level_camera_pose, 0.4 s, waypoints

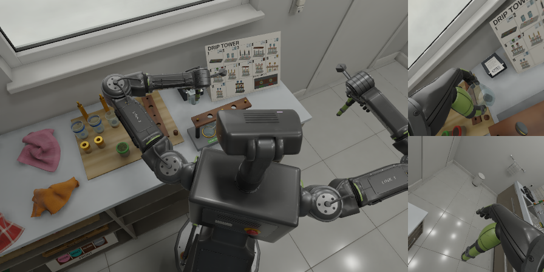R 603 807 629, -1 100 0, 93 1 37, 96, tips 15 -12 123, 21 106 124, 4 106 125, -13 107 122, -28 104 102. L -23 891 773, -1 100 1, 43 1 -90, 50, tips 15 -11 124, 24 -77 125, 6 -76 125, -10 -43 56, -22 -41 51. Base. Camera 1941, 2 85 52, 100 -3 0
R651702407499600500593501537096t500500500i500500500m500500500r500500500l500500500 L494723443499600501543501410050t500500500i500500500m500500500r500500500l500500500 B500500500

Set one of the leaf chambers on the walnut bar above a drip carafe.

L524717442500600501534501406036t502477496i499512498m500511497r500501500
